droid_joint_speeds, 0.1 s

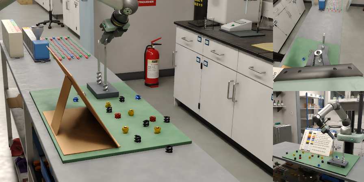R joints 3 51 -3 64 41 87 55, 652 87 264, -21 65 -73, 95 31 0, 22. Torso joints 587. Base. Camera 97 -1693 661, 35 88 -32, 93 -36 1

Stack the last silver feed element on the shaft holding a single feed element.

[-0.01, 0.07, 0.01, 0.05, 0.01, -0.11, -0.07, 1.00, 0.000, 0.000, 0.000, 0.00]
